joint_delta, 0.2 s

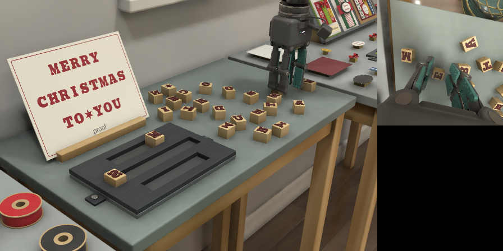R joints 123 33 50 105 -67 -65 40, 730 -129 800, -1 0 -100, -30 95 0, 39. Torso joints 454. Camera -105 499 1195, 81 -38 -45, -41 -91 2

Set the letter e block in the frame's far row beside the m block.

R489503504502489502506500 T501
